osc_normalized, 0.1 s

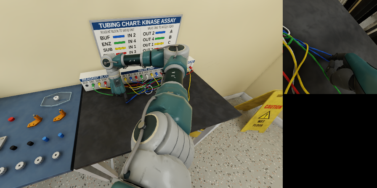R 342 -484 30, 22 -22 -95, -67 67 -31, 0, tips 33 78 95, 30 110 122, 6 40 64, -10 38 58, -22 38 54. Base. Head -72 46. Camera 75 -83 517, 21 -66 -72, -95 -31 0

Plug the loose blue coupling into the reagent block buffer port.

[0.000, 0.000, 0.000, 0.000, 0.000, 0.000, 1.00, 0.000, 0.000, 0.000, 0.000, 0.000, 0.000, 0.000, 0.000, 0.000, 0.000, 0.000, 0.000, 0.000, 0.000, 0.000, 0.000, 0.000, 0.000, 0.000, 0.000]
